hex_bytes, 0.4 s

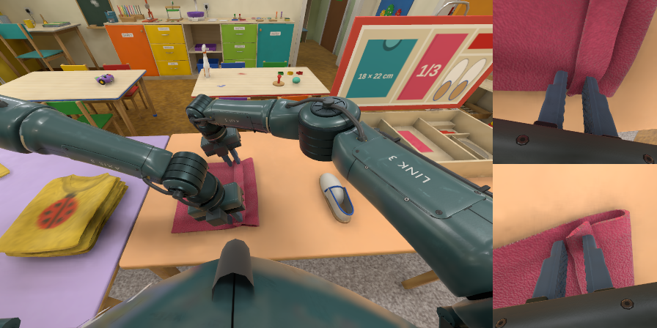R -44 419 430, 33 94 8, 94 -34 6, 18. L -32 418 223, 33 94 12, 94 -34 6, 17. Base. Head -3 45. Camera 446, 0 71 71, 100 0 0

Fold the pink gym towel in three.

80A7F77B6918810817B8980E8027C49457F683AB85800800800800800
